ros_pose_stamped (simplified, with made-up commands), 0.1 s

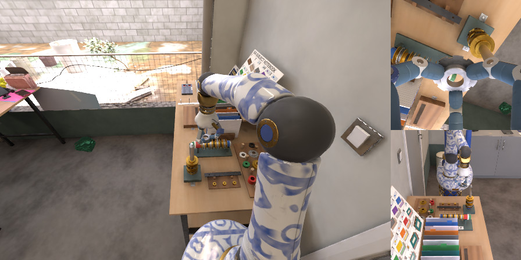R 492 78 252, 0 0 -100, 8 100 0, 30, tips 0 -24 131, 20 11 132, -19 11 131. Base. Camera 23 147 735, 74 -4 -68, -5 -100 0
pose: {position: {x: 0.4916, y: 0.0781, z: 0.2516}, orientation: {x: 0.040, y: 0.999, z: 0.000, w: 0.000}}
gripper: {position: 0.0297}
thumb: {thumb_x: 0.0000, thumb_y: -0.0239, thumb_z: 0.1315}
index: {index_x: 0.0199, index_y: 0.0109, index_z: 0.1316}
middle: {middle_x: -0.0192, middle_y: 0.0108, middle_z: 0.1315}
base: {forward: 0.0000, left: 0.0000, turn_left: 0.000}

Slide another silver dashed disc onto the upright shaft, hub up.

pose: {position: {x: 0.4779, y: 0.1222, z: 0.2478}, orientation: {x: 0.040, y: 0.999, z: 0.003, w: -0.002}}
gripper: {position: 0.0152}
thumb: {thumb_x: 0.0000, thumb_y: -0.0159, thumb_z: 0.1275}
index: {index_x: 0.0087, index_y: 0.0040, index_z: 0.1254}
middle: {middle_x: -0.0084, middle_y: 0.0057, middle_z: 0.1255}
